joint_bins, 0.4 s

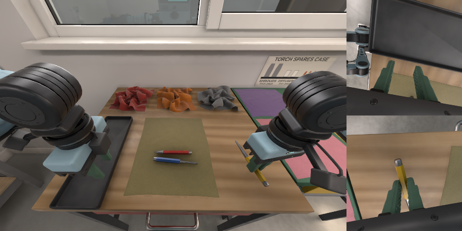R joints 134 56 -85 133 101 -95 67, 392 -219 837, 0 1 -100, -18 98 1, 13. L joints 143 48 -92 132 105 -91 -7, 388 179 851, 0 0 -100, 100 -1 0, 36. Torso joints 242. Base. Head 0 42. Camera 247 0 1148, 74 0 -67, 0 -100 0

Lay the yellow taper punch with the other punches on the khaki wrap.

132 96 125 113 129 130 88 15 128 128 128 128 128 128 128 84 128 128 128 128 128 128
